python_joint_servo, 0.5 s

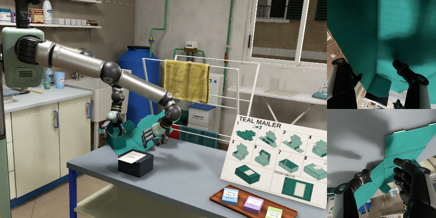R joints 80 26 -139 26 -47 76 -63, 611 -348 60, -18 56 -81, -97 1 23, 57, tips 0 -38 145, 23 36 147, 0 36 147, -23 37 146. L joints 78 0 -109 68 -53 17 -16, 466 -132 30, -25 -35 -90, 96 -1 -27, 53, tips 0 36 144, 23 -36 146, 0 -35 146, -23 -36 146. Torso joints 839. Base. Camera -34 -1772 639, 43 87 -25, 90 -43 5
right.servo_j([1.396, 0.451, -2.434, 0.449, -0.820, 1.333, -1.103])
right.gripper.move(0.057)
right.move_thumb(0.000, -0.038, 0.145)
right.move_index(0.023, 0.036, 0.147)
right.move_middle(0.000, 0.036, 0.147)
right.move_ring(-0.023, 0.037, 0.146)
left.servo_j([1.366, 0.001, -1.906, 1.191, -0.927, 0.300, -0.287])
left.gripper.move(0.053)
left.move_thumb(0.000, 0.036, 0.144)
left.move_index(0.023, -0.036, 0.146)
left.move_middle(0.000, -0.035, 0.146)
left.move_ring(-0.023, -0.036, 0.146)
torso.move(0.839)
base.move(0.000, 0.000, 0.000)

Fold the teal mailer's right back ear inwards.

right.servo_j([1.333, 0.417, -2.415, 0.399, -0.753, 1.322, -1.046])
right.gripper.move(0.056)
right.move_middle(0.000, 0.037, 0.146)
left.servo_j([1.339, -0.021, -1.929, 1.127, -0.934, 0.347, -0.310])
left.gripper.move(0.071)
left.move_thumb(0.000, 0.052, 0.146)
left.move_index(0.023, -0.036, 0.147)
left.move_middle(0.000, -0.036, 0.147)
left.move_ring(-0.023, -0.029, 0.146)
torso.move(0.837)
